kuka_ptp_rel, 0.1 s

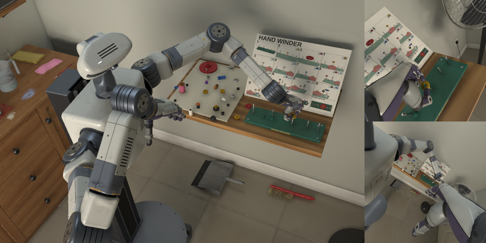R joints -67 130 126 118 -49 89 -172, 299 -118 458, -1 0 -100, 18 98 0, 96, tips 15 -12 123, 21 106 124, 4 106 125, -13 107 122, -28 104 102. L joints 100 56 -123 88 53 -64 106, 627 450 60, 9 -2 -100, -55 -83 -4, 11, tips 17 -28 107, 18 -64 108, 6 -45 62, -10 -43 56, -22 -42 51. Torso joints 695. Base. Camera 680 -744 1186, -32 64 -70, 93 36 -9

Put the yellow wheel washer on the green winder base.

R: PTP_REL {A1 0.03, A2 0.04, A3 -0.01, A4 0.01, A5 0.00, A6 -0.01, A7 0.05}
L: PTP_REL {A1 -0.41, A2 1.21, A3 0.30, A4 0.86, A5 -1.64, A6 1.53, A7 1.69}
L: GRIP(0.0)
